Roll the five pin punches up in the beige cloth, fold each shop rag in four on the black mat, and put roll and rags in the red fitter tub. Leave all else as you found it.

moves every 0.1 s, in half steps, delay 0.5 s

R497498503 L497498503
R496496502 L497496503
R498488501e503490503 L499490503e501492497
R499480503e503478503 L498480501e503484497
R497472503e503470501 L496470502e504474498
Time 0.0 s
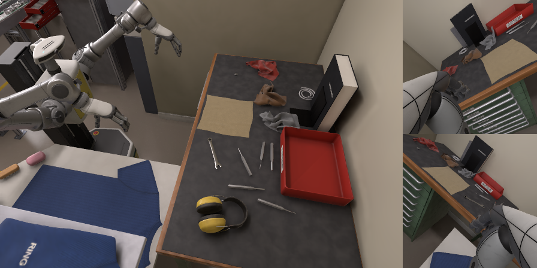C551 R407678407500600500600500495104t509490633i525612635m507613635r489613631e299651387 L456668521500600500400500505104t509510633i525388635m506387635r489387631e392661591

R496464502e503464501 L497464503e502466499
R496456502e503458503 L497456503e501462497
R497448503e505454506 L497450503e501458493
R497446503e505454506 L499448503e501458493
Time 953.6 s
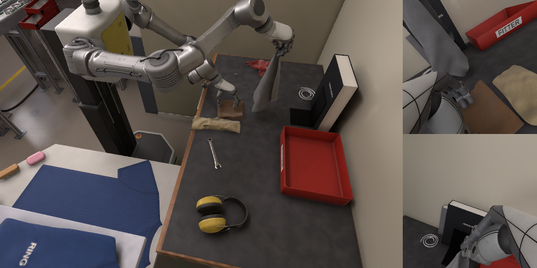C551 R577625457520593530596487476000t518547635i524556636m506554637r489551631e470607400 L534715470503599489402505519054t513484634i525414636m507414635r489413631e484684565

Rt503524490 L496510502
Rt503524490 L498506501
Rt503524489 L498502501
Rt503524489 L498502501
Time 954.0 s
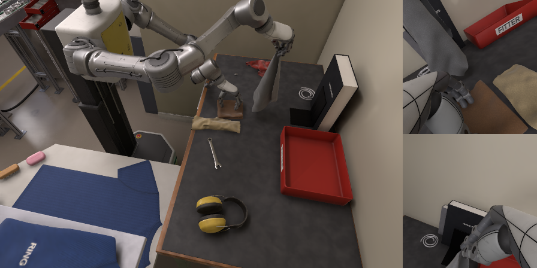C551 R577625457520593530596487476000t518547635i524556636m506553637r489551631e470607400 L536716470501599489402503519054t513484634i525414636m507414635r489413631e484683565

Rt503524489
Rt503524489
Rt503524490
Rt503524490 L497502503
Rt503524490 L496502506
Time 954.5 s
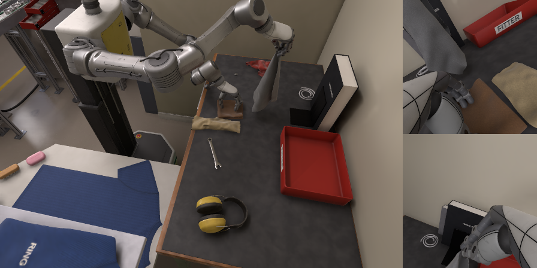C551 R577625457520593530596487476000t518547635i524556636m506553637r489551631e470607400 L536718470501599489402503519054t513484634i525414636m507414635r489413631e484684565

Rt503524489 L493502510
Rt503524489 L493502514t500501500
Rt503524489 L492502517
Rt503524489 L493502519
Rt503524490 L491502519t500502500
Rt503524490 L491502519
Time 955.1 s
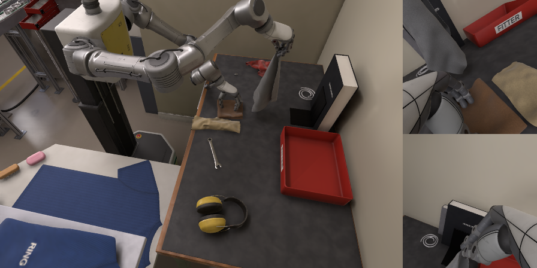C551 R577625457520593531596487476000t518547635i524556636m506554637r489551631e470607400 L536718471501599489402503519053t513483634i525414636m507414635r489413631e483684565

Rt503524490 L491502519
Rt503524489 L493502519t500502501
Rt503524489 L491502519t500502501
Rt503524489 L491502519
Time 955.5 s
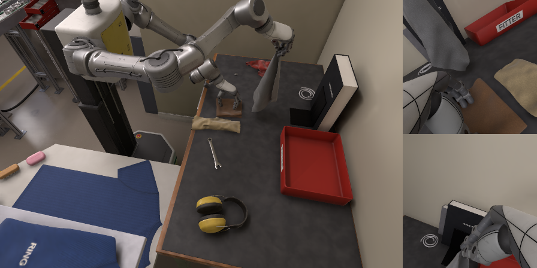C551 R577625457520593531596487476000t518547635i524556636m506553637r489551631e470607400 L534718474501599489402503519053t513484634i525414636m507414635r489413631e483685569

Rt503524489 L492502517t500502500
Rt503524490 L493502514
Rt503524490 L494502511e502494508
Rt503524490
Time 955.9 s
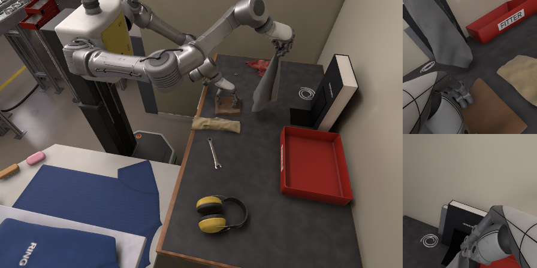C551 R577625457520593531596487476000t518547635i524556636m506554637r489551631e470607400 L533718478501599489402503519054t513484634i525414636m507414635r489413631e481686572

Rt503524489 L497502503
Rt503524489 L497502503
Rt503524489
Rt503524489
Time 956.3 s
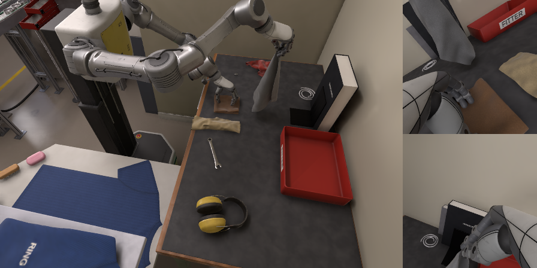C551 R577625457520593531596487476000t518547635i524556636m506554637r489551631e470607400 L532718480501599489402503519055t513485634i525414636m507414635r489413631e481686575

Rt503524490
Rt503524490 L496502506
Rt503524490 L492502512
Rt503524489 L490502518
Rt503524489 L488502521
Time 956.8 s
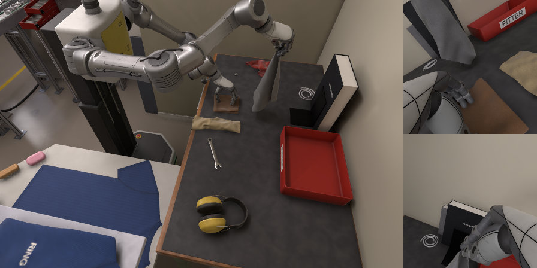C551 R577625457520593531596487476000t518547635i524556636m506553637r489551631e470607400 L532718481501599489402503519054t513485634i525414636m507414635r489413631e481685576

Rt503524489 L485502529
Rt503524489 L485502533
Rt503524490 L485502533
Rt503524490 L485502533
Rt503524490 L485502535
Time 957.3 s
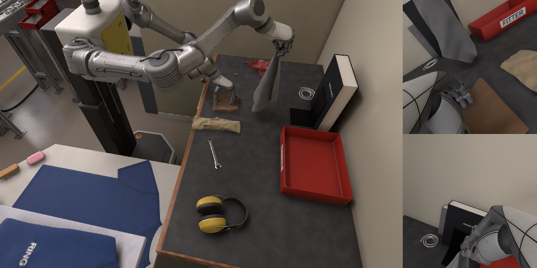C551 R577625457520593531596487476000t518547635i524556636m506554637r489551631e470607400 L531718483501599489402503519054t513485634i525414636m507414635r489413631e480686579

Rt503524489 L487502534t500501500
Rt503524489 L489502534
Rt503524489 L490502535
Rt503524489 L490502535e493492532
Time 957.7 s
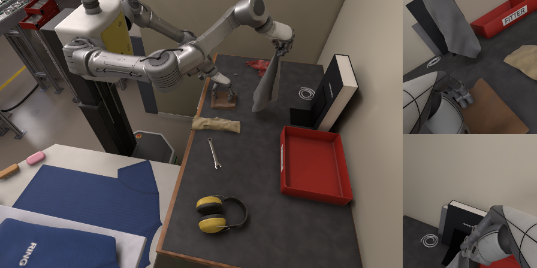C551 R577625457520593531596487476000t518547635i524556636m506553637r489551631e470607400 L528718490501599488402503519054t513485634i525414636m507414635r489413631e477687585

Rt503524490 L492502535
Rt503524490 L493502534
Rt503524490 L494502536
Rt503524489 L493502534
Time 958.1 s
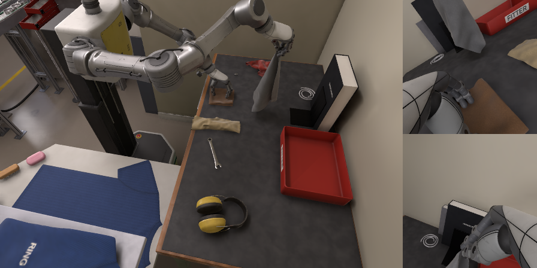C551 R577625457520593531596487476000t518547635i524556636m506553637r489551631e470607400 L526718497501599488402503519055t513485634i525414636m507414635r489413631e474687592

Rt503524489 L493502534
Rt503524489 L494502536
Rt503524489 L495502537
Rt503524490 L495502537
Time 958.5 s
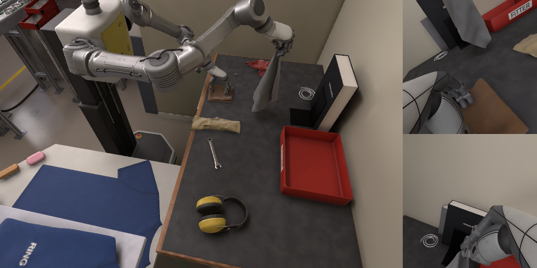C551 R577625457520593530596487476000t518547635i524556636m506554637r489551631e470607400 L525718505501599488402503519054t513485634i525414636m507414635r489413631e472685599

Rt503524490 L496502535
Rt503524490 L497502537
Rt503524489 L498502534e489482529
Rt503524489 L499502531t500500501e492482526
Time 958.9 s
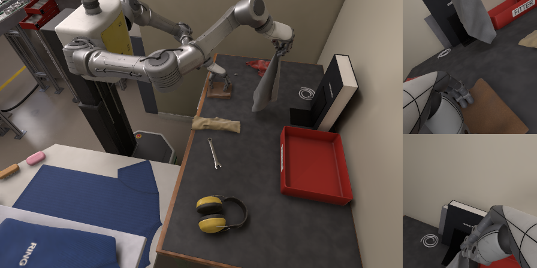C551 R577625457520593531596487476000t518547635i524556636m506553637r489551631e470607400 L524718511501599488402503519054t513485634i525414636m507414635r489413631e468684606

Rt503524489 L498502525t500500501e490490518
Rt503524490 L498502519t500499500
Rt503524490 L500502513t500500499
Rt503524490 L500502509
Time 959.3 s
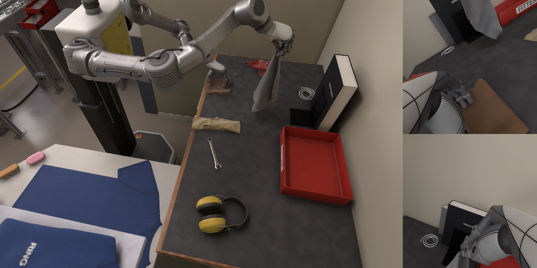C551 R577625457520593531596487476000t518547635i524556636m506554637r489551631e470607400 L524718519501599488402503519055t513485634i525414636m507414635r489413631e465681613

Rt503524489 L499502503t500501500
Rt503524489 Lt500501500
Rt503524489
Rt503524489 L497500499
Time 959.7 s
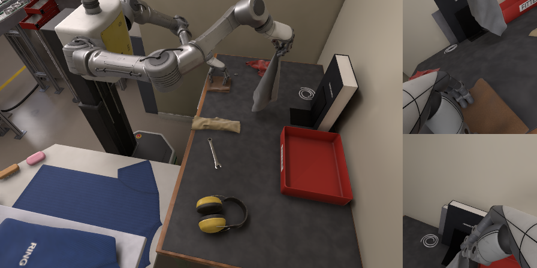C551 R577625457520593530596487476000t518547635i524556636m506554637r489551631e470607400 L524718524501599489402503519053t513484634i525414636m507414635r489413631e463679616

R494498501500502500500t503524490 L497492499
R491498504500504500500t503524490 L497482499t500501501
R487498506501504502500t503524490 L497470499
R485498507501506502500t503524489 L496460500
R484496507501508502500t503524489 L497458497504502498500t500499500
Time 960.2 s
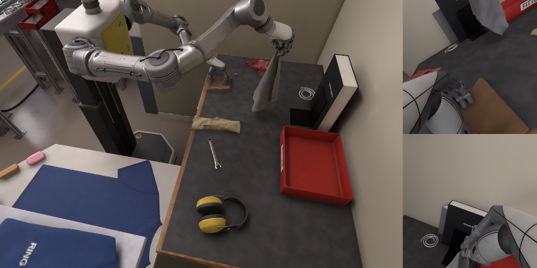C551 R577625457520593530596487476000t518547635i524556636m506553637r489551631e470607400 L524718524501599489402503519054t513484634i525414636m507414635r489413631e463679617

R483498510501510502500t503524489 L498458495506504499500
R483498512501510502500t503524490 L498458490508508498500
R483498512501508502500t503524490 L497460484512512497500t500498500i500502500m500502501r500502500
R483498512501508502500t503524490 L497464479514514496500t501495500i500506500m500505501r500505500
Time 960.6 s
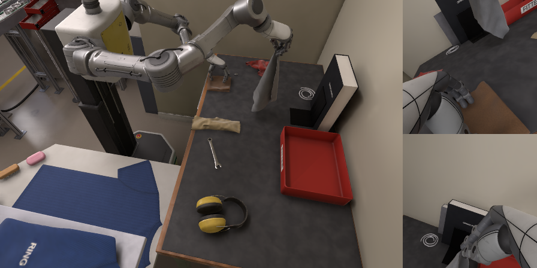C551 R575625459520593530595488473000t518547635i524556636m506554637r489551631e470607400 L524712524501599488402504519055t513485634i525414636m507414635r489413631e465677617

R484498509501508502500t503524489 L495466474515516495500t501491500i500509500m500508500r500509500
R484498509501508502500t503524489 L493468470519518494500t501494500i500505500m500506500r500505500
R484498509501508502500t503524489 L494468468521520493500t501495500i500506500m500506500r500505500
R484498509501508502500t503524489 L495470465523522492500t501496500m500505500r500504500
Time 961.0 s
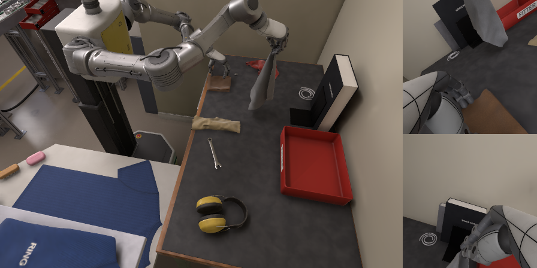C551 R572625461521593529593490466000t518547635i524556636m506553636r489551631e470606400 L524704523503600495403504525054t513484634i525414636m507414635r489414631e470672615

R485498511501508502500t503524489 L494472463523522492500t500495499i500504499m500502499e544468458
R485498511501508502500t503524489 L493474461523522492500t500499500i500501500m500502500r500501500
R485498511501508502500t503524489 L493474461522524490500t500499500r500501500
R485498511499508503500t503524489 L494476463522524490500
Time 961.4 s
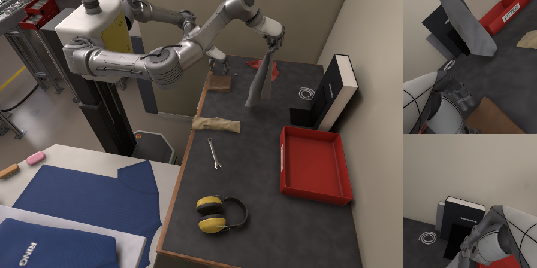C551 R570625464522593528591491460000t518547635i524556636m506553636r489551631e470606401 L524697517507599507408504538038t514477634i525422636m507422636r489421631e478667609

R485498511499508503500t503524489 L492478464521524488500
R485498511501508502500t503524489 L492478464520524486500
R485498511501508502500t503524489 L494478463518522487500
R483498512501508502500t503524489 L495480465518522485500
